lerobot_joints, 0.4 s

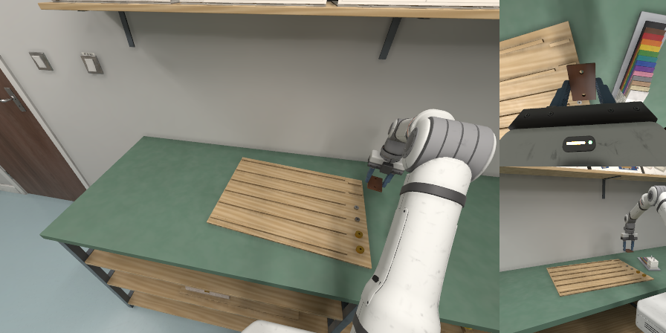R joints 18 45 74 1 61 -3, 682 -195 118, 1 1 -100, -26 -97 -1, 49. Torso joints 507. Base. Camera 7 166 698, 75 15 -65, 19 -98 0
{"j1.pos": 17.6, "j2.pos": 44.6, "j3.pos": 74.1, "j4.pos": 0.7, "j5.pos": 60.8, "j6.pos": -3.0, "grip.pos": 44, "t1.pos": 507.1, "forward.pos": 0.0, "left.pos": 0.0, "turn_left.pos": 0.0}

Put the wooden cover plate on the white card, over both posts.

{"j1.pos": 25.7, "j2.pos": 36.4, "j3.pos": 89.8, "j4.pos": 0.4, "j5.pos": 53.8, "j6.pos": -2.4, "grip.pos": 34, "t1.pos": 507.1, "forward.pos": 0.0, "left.pos": 0.0, "turn_left.pos": 0.0}
